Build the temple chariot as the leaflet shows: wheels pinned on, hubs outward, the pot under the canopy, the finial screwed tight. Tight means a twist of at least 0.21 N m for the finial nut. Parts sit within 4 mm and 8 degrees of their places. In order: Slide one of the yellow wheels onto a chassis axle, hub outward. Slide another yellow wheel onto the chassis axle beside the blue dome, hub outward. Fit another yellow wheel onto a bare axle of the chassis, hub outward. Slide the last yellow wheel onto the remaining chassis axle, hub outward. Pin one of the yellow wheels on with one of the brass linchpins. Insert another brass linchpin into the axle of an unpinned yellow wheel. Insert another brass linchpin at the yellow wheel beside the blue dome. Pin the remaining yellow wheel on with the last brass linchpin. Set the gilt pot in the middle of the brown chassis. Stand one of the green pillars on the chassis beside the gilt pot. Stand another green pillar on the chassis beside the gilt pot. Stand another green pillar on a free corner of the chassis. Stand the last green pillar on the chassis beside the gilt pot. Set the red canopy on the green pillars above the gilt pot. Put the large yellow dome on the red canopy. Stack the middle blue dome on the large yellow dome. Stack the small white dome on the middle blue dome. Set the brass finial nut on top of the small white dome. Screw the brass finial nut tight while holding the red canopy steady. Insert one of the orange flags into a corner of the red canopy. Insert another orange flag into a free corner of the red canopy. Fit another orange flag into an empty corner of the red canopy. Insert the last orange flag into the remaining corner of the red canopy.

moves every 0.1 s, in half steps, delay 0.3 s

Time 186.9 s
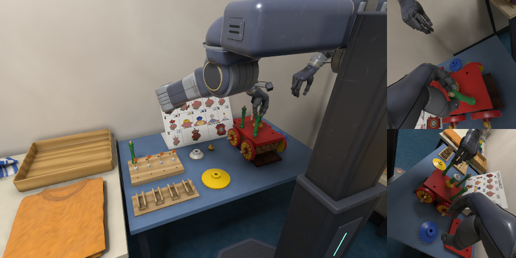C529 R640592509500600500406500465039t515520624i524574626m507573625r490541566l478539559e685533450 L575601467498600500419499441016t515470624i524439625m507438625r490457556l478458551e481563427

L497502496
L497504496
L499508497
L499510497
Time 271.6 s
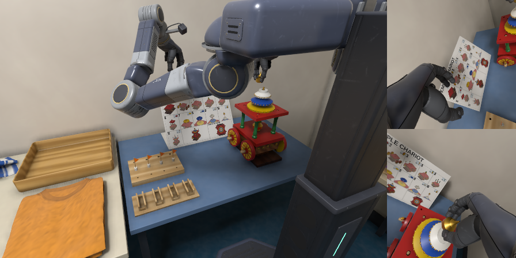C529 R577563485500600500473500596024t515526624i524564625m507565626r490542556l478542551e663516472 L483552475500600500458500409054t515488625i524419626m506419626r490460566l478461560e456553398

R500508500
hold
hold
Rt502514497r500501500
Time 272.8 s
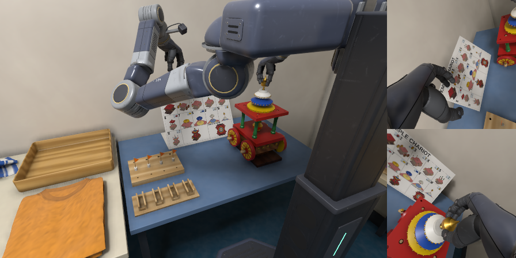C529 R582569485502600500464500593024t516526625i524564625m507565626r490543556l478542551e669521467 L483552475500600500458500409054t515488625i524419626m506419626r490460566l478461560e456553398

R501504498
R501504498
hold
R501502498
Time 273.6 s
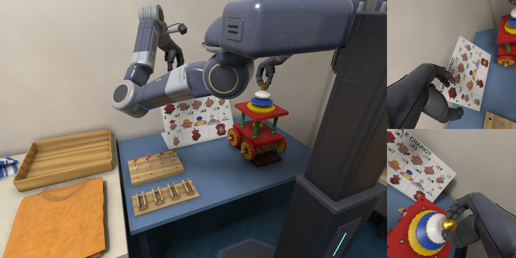C529 R582571485502600500464501593024t516526625i524564625m507565626r490543556l478542551e669523467 L483552475500600500458500409054t515488625i524419626m506419626r490460566l478461560e456553398

hold
R503502499
hold
hold
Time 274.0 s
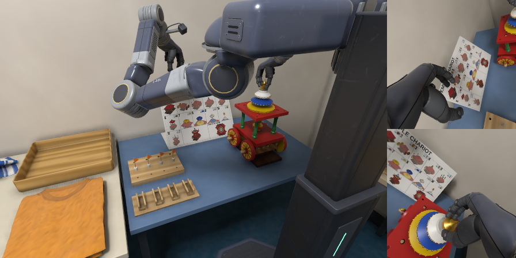C529 R582572485502600500464500593024t516526625i524564625m507565626r490543556l478542551e669522467 L483552474500600500458500409054t515488625i524419626m506419626r490460566l478461560e456553398

R505502498499512502500t500516496m499491497 L521510508498500495500t500504500i500496500m501496500
R508500497500524504500t500518495i499494499m499490496 L542522518495500488500t500512500i500487500m501488500
R505500498501538503500t501518495 L562534528493502483500t500520500i500480500m500480500
R503500499500550500500e442484541 L575542532493502479500t500520498i500481499m500479499
R501498498500556500500 L582544533492502476500
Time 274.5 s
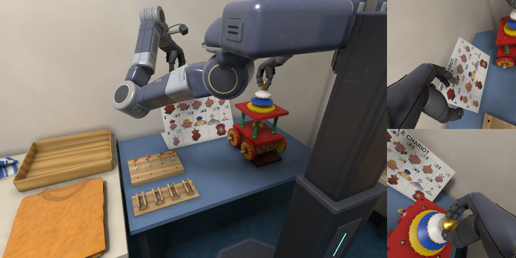C529 R582572485501600500470500595024t516526625i524564625m506565625r490543556l478542551e669522468 L486554476503600499458500409058t515490625i524417626m506417626r490460566l478461560e456554399

R502498496500552500500e435476533 L582544533490502475500i500496498m500494499
R502498496500532500500 L582546533492502476500
L582546533492502476500
L583544534492502476500e538528527
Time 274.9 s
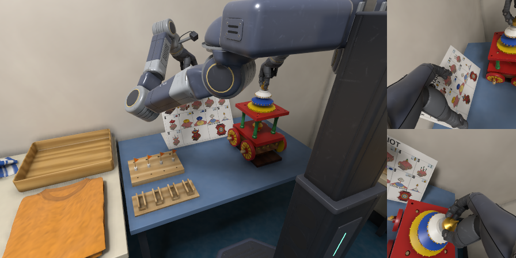C529 R583572485500600500502500600024t515526624i524564625m506565625r490543556l478542551e659520475 L500562482517598493457501410096t515510624i524396625m506395625r490460566l478461560e462560405

L583544534492502476500e539524526
L582546533492502476500e541526525
L579548534494502477500e543526526
Re498492499 L579548534494502477500e545522526
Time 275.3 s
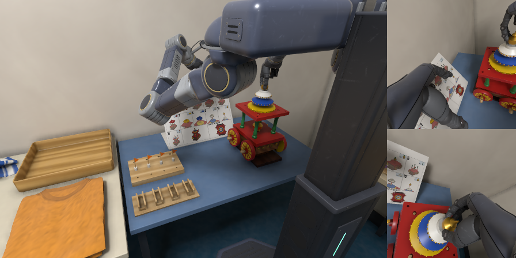C529 R583572485500600500516500599024t515526624i524564625m506565625r490543556l478542551e654518477 L521573491537592484455503411096t515512623i524399626m506394625r490460566l478461560e470567412

R501498498 L581544531492502476500
L576536517494502481500
L570528503497500488500
L563518489499500493500
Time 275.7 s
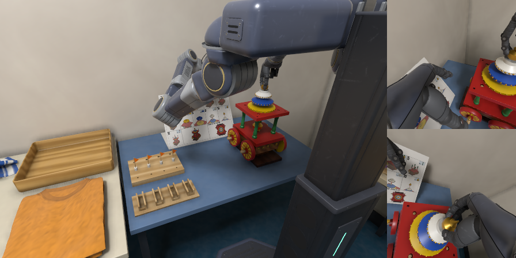C529 R583572485500600500516500599024t515526624i524564625m506565625r490543556l478542551e654517477 L540584499552582477454505411096t515512623i524399626m506394625r490460566l478461560e480572418

L558514477500500496500
L556510472
L552510472
L544512475
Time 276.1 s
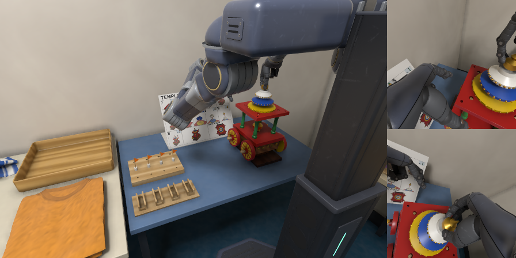C529 R583572485500600500516500599024t516526624i524564625m506565625r490543556l478542551e654517477 L555589499559577474453506412096t515512623i524399626m506394625r490460566l478461560e488577420

L535516479e505510494
L528518483
L523518485
L517518488
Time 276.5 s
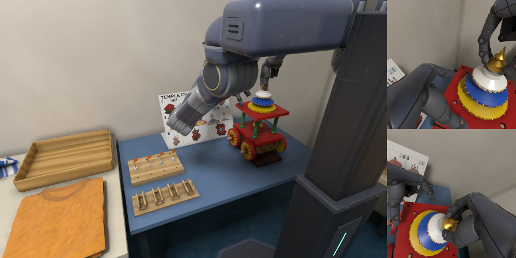C529 R583572485500600500516500599024t516526624i524564625m506565625r490543556l478542551e654517477 L566592494559577475454506412096t515512623i524399626m506394625r490460566l478461560e491581418

L511516492
L504514495
L502514496
L500514496
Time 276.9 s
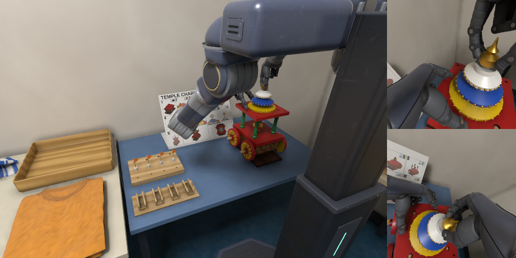C529 R583572485500600500516500599024t516526624i524564625m506565625r490543556l478542551e654517477 L570596491559576475454507412096t515512623i524399626m506394625r490460566l478461560e492583416

hold
Lm498499501
L504512495t496497501
Lt495497501m497499501
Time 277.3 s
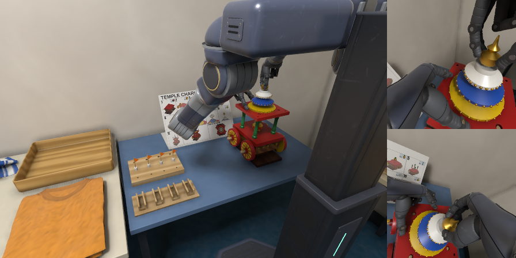C529 R583572485500600500516500599024t515526624i524564625m506565625r490543556l478542551e654517477 L570597491559576475454507412096t518514622i524399626m508394625r490460566l478461560e493584416

hold
Lt494497500
R501498498500498500500t501509498i499497499m500495498 Lm496500501
R501498498500494500500t499500500i500499500m500499500 Lt494496500
